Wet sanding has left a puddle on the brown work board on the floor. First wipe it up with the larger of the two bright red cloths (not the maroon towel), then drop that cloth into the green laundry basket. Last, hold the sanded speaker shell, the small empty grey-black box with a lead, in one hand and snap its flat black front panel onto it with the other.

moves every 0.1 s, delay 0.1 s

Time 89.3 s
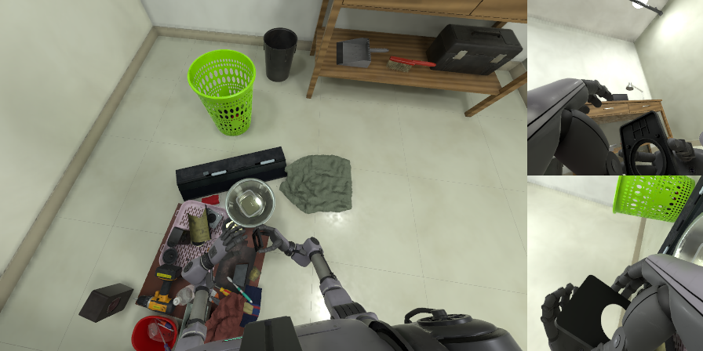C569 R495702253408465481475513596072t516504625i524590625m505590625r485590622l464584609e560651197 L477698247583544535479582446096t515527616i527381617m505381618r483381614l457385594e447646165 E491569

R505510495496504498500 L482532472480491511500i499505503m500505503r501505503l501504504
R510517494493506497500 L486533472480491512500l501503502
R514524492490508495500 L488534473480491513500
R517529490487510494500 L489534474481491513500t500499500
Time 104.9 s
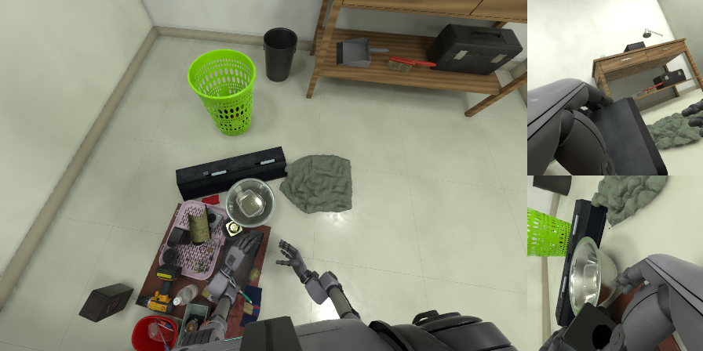C569 R520731241406496534524563574096t515490624i526603625m505603625r484603622l461599605e570644178 L484736246558566548479569431090t506506623i525400625m505403626r485404622l464414610e458650179 E491569

L486513478477497504500
L485512475474495505500
L484512475474494506500
L484513476475493507500
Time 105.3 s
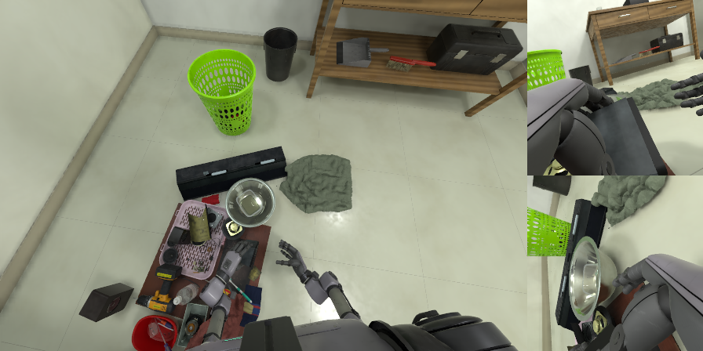C569 R520731240406496534524563574096t515490624i526603625m505603625r484603622l461599605e570644179 L477742234550583523481537409090t506506623i525400625m505403626r485404622l464414610e457645164 E491569

L484517478477493507500t504456500i498526502r501506500
L486522480479493506500
L488526482483494505500
L492527486489496504500
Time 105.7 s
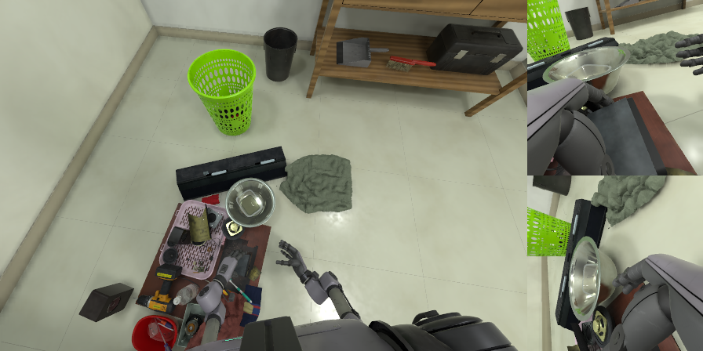C569 R520731240406496534524563574096t515490624i526603625m505603625r484603622l461599605e570644179 L471752224541591500489505401089t505506623i525400625m505403626r485404622l464414610e456644160 E491569

L496522491494498502500
L499517494
L500510498
L500504500
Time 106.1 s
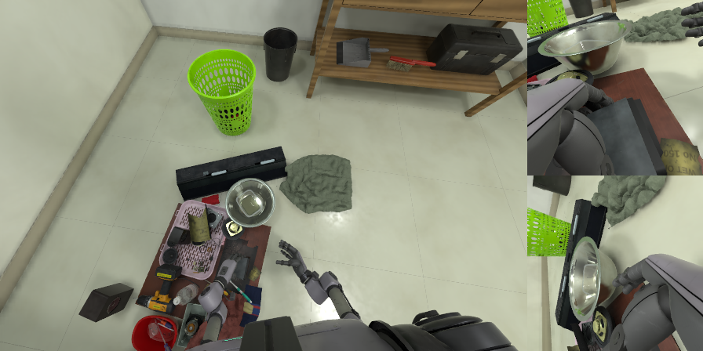C569 R520731240406496534524563574096t515490624i526603625m505603625r484603622l461599605e570644179 L470760221540592496491499400089t505506623i525401625m505403626r485405621l464414610e455646166 E491569

hold
L500502499t505456501i498525502r501507501
hold
hold
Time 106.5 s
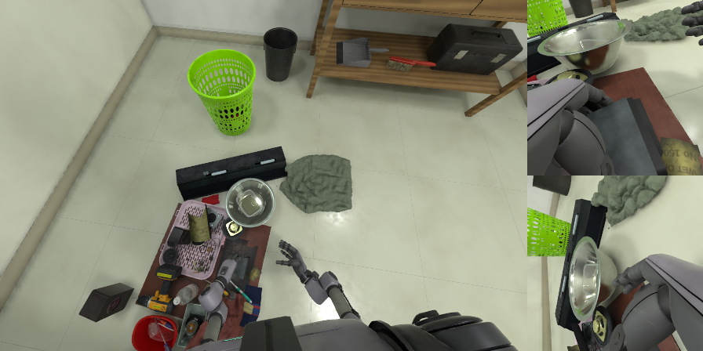C569 R520732240406496534524563574096t515490624i526603625m505603625r484603622l461599605e570644179 L470760221540592496491499400089t505506623i525401625m505403626r485405622l464414610e455646166 E491569

R500500500 Lt503467503i499519503m500517499r501505500
Lt501489502i500506501m500506500r500502500l500499500
Lt499500500i500500501m500499500r500499500
Lt499500500i500500501
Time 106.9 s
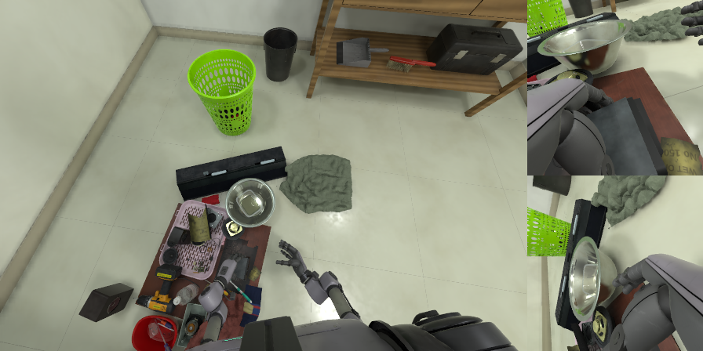C569 R520732240406496534524563574096t515490624i526603625m505603625r484603622l461599605e570644179 L470760221540592496490499400093t505509622i526399625m505402626r485404622l464413610e455646166 E491569

L500502499t500499500i500501500m500499500r500499500l500499500
Lt500498501i500502501r500499500l500499500
Lt500500501i500501500m500497500r500497500l499497499
Lt503504500i500498500m500493500r499492500l498492497
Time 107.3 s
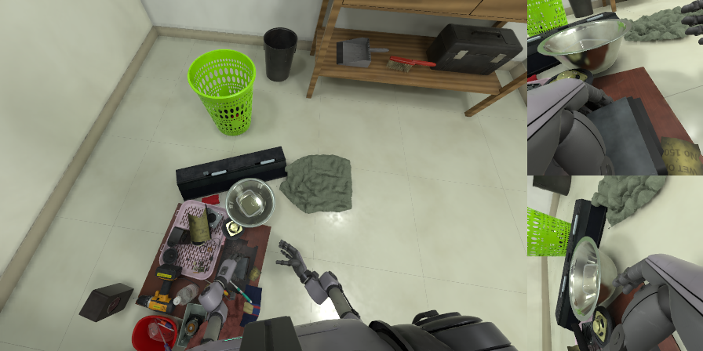C569 R520732240406496534524563574096t515490624i526603625m505603625r484603622l461599605e570644179 L470760221540592496491499400096t505513621i526394624m505400626r485402622l463412609e455646166 E491569

Lt508504499i500496498m500490498r499489499l497488495
Lt510506498i501492496m500489496r499487496l497485492
Lt510510494i501491494m500489494r499489495l497484490
Lt506511494i502486490m500491494r499491495
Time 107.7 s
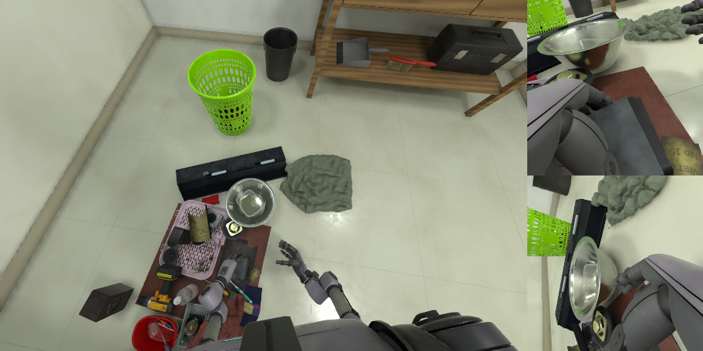C569 R520731241406496534524563574096t515490624i526603625m505603625r484603622l461599605e570644179 L470760221540592496490499400096t515520619i526389622m505387622r483388618l460397603e455646166 E491569

Lt501505497i501489492r499494496
Lt498503499i501495496
Li500502501l499496497
hold
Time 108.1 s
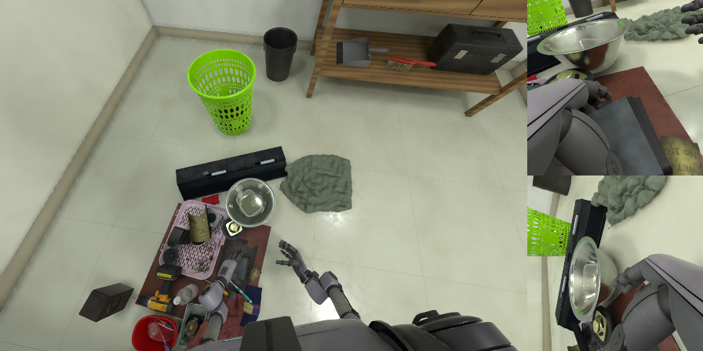C569 R520731240406496534524563574096t515490624i526603625m505603625r484603622l461599605e570644179 L470760221540592496490499400096t516523617i528379616m505382618r483382615l459392599e455646166 E491569

hold
Ll499497497
Li500501500
Ll499497497
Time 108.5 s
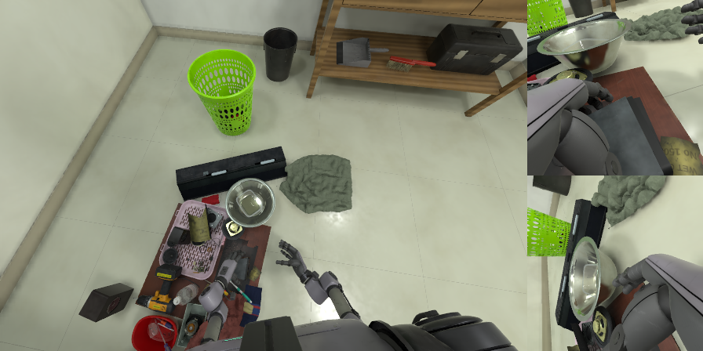C569 R520731240406496534524563574096t515490624i526603625m505603625r484603622l461599605e570644179 L470760221540592496490499400096t516523617i527382617m505382618r483382615l458390598e455646166 E491569

Ll499497498
L498496500
L496491501
L491482501500500501500
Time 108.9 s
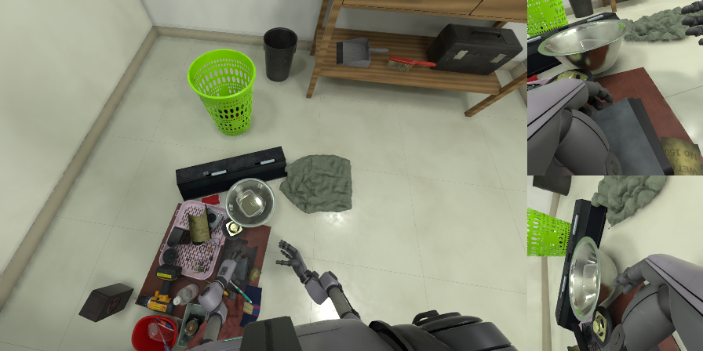C569 R520731240406496534524563574096t515490624i526603625m505603625r484603622l461599605e570644179 L469758221540592495490499400096t516523617i527383617m505382618r483382615l458387596e455646164 E491569

L486471501501500501500
L485459500504499499500
L485451500508497498500
L488449499512495498500
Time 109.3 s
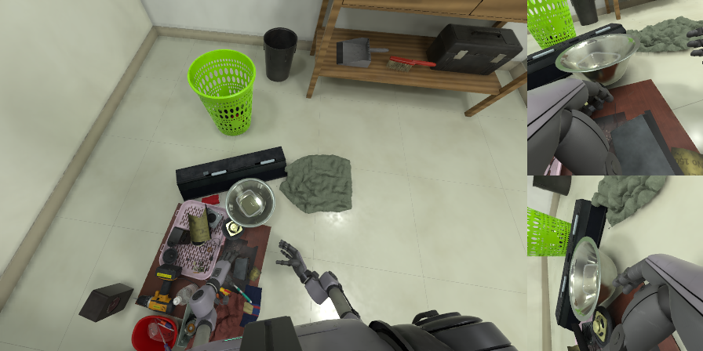C569 R520731240406496534524563574096t515490624i526603625m505603625r484603622l461599605e570644179 L463742222539592501492505400096t516523617i527383617m505382618r483382615l458387595e451638150 E491569

L492452499514494498500
L496464499511495499500
L498479500507497499500
L499490501504498499500
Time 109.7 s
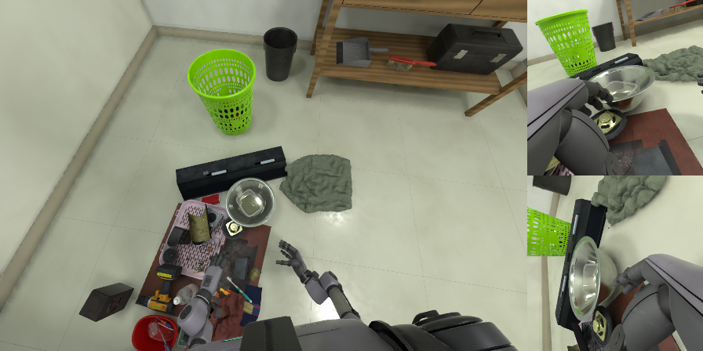C569 R520731240406496534524563574096t515490624i526603625m505603625r484603622l461599605e570644179 L460726222540590518499520402096t516523617i527383617m505382618r483382615l458387595e452630139 E491569

L499497501502499500500
hold
hold
hold
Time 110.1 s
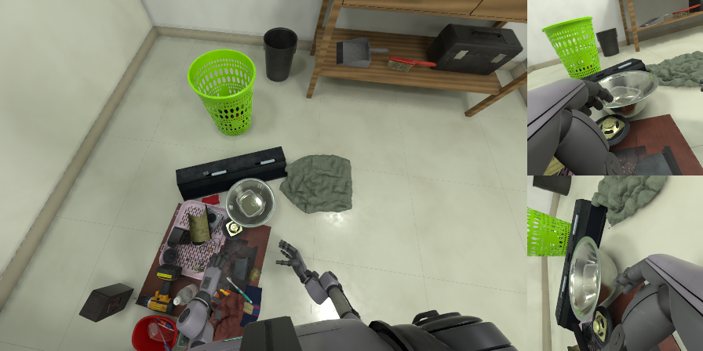C569 R520731240406496534524563574096t515490624i526603625m505603625r484603622l461599605e570644179 L460725222540589520500522402096t516523617i527383617m505382618r483382615l458387595e453630139 E491569

hold
hold
hold
hold
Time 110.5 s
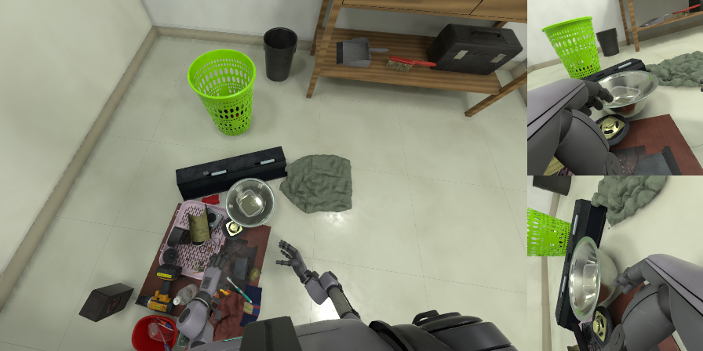C569 R520731240406496534524563574096t515490624i526603625m505603625r484603622l461599605e570644179 L460725222540589520500522402096t516523617i527383617m505382618r483382615l458387595e453630139 E491569

hold
hold
hold
hold
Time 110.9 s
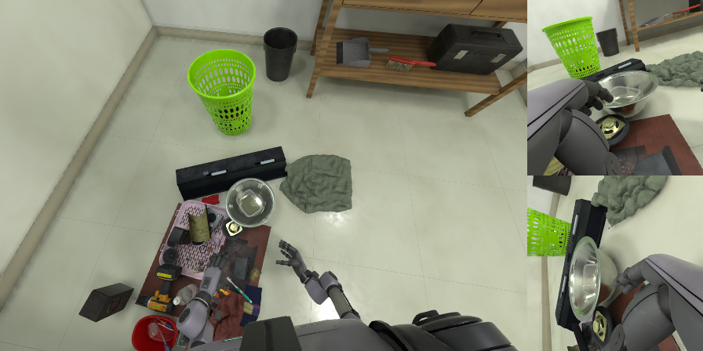C569 R520731240406496534524563574096t515490624i526603625m505603625r484603622l461599605e570644179 L460725222540589520500522402096t516523617i527383617m505382618r483382615l458387595e453630139 E491569

hold
hold
hold
hold
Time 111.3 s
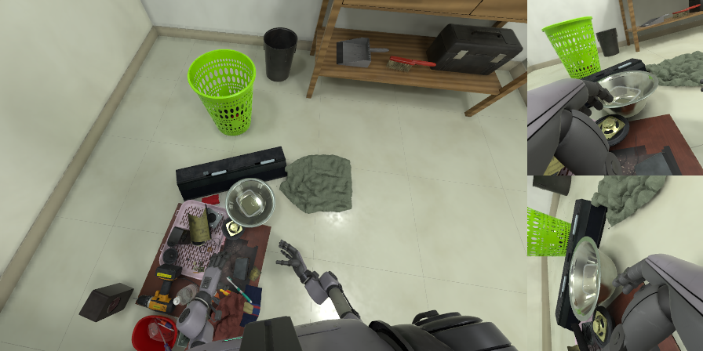C569 R520731240406496534524563574096t515490624i526603625m505603625r484603622l461599605e570644179 L460725222540589520500522402096t516523617i527383617m505382618r483382615l458387595e453630139 E491569

done
